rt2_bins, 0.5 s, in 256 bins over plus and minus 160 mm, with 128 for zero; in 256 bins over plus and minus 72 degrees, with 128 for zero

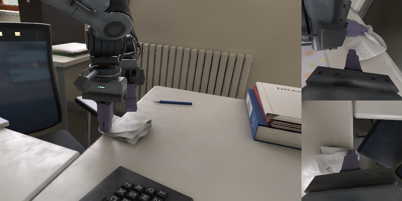R 416 -73 19, 2 -1 -100, -100 -3 -1, 2. L 468 -23 58, 32 -74 -60, -23 55 -80, 0. Base. Camera 599 -557 291, -14 92 -36, 98 18 7

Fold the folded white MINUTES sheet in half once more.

0 128 128 128 128 128 128 255 125 115 100 128 128 124 255 128 128 128
